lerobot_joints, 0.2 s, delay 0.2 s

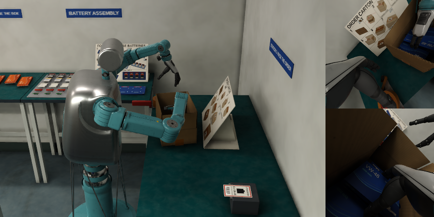R joints 82 12 -75 88 80 -67 -17, 479 72 62, 0 -5 -100, 4 100 -5, 90, tips 15 -7 125, 22 101 125, 4 96 126. L joints 104 65 -70 104 90 -98 24, 479 336 222, -36 10 -93, -90 24 37, 96, tips 15 10 124, 21 -104 125, 4 -104 125. Torso joints 222. Base. Camera 117 -1711 1066, 14 88 -45, 99 -17 -1
{"right_j1.pos": 82.1, "right_j2.pos": 12.2, "right_j3.pos": -75.0, "right_j4.pos": 88.4, "right_j5.pos": 79.7, "right_j6.pos": -66.9, "right_j7.pos": -17.1, "right_grip.pos": 94, "right_thumb_x.pos": 15.1, "right_thumb_y.pos": -7.0, "right_thumb_z.pos": 124.5, "right_index_x.pos": 21.8, "right_index_y.pos": 100.7, "right_index_z.pos": 125.5, "right_middle_x.pos": 3.9, "right_middle_y.pos": 95.8, "right_middle_z.pos": 126.4, "left_j1.pos": 104.3, "left_j2.pos": 64.7, "left_j3.pos": -69.7, "left_j4.pos": 103.8, "left_j5.pos": 90.1, "left_j6.pos": -97.9, "left_j7.pos": 23.6, "left_grip.pos": 100, "left_thumb_x.pos": 15.0, "left_thumb_y.pos": 9.9, "left_thumb_z.pos": 123.7, "left_index_x.pos": 21.4, "left_index_y.pos": -103.6, "left_index_z.pos": 124.6, "left_middle_x.pos": 3.6, "left_middle_y.pos": -104.2, "left_middle_z.pos": 125.0, "t1.pos": 222.2, "forward.pos": 0.0, "left.pos": 0.0, "turn_left.pos": 0.0}

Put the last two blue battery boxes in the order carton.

{"right_j1.pos": 82.1, "right_j2.pos": 12.2, "right_j3.pos": -75.0, "right_j4.pos": 88.4, "right_j5.pos": 79.7, "right_j6.pos": -66.9, "right_j7.pos": -17.1, "right_grip.pos": 96, "right_thumb_x.pos": 16.1, "right_thumb_y.pos": -7.2, "right_thumb_z.pos": 124.4, "right_index_x.pos": 21.0, "right_index_y.pos": 101.5, "right_index_z.pos": 125.4, "right_middle_x.pos": 3.8, "right_middle_y.pos": 99.3, "right_middle_z.pos": 126.4, "left_j1.pos": 104.3, "left_j2.pos": 64.7, "left_j3.pos": -69.7, "left_j4.pos": 103.8, "left_j5.pos": 90.1, "left_j6.pos": -97.9, "left_j7.pos": 23.6, "left_grip.pos": 100, "left_thumb_x.pos": 14.9, "left_thumb_y.pos": 9.5, "left_thumb_z.pos": 123.7, "left_index_x.pos": 21.5, "left_index_y.pos": -104.3, "left_index_z.pos": 124.7, "left_middle_x.pos": 3.7, "left_middle_y.pos": -103.7, "left_middle_z.pos": 125.6, "t1.pos": 222.2, "forward.pos": 0.0, "left.pos": 0.0, "turn_left.pos": 0.0}
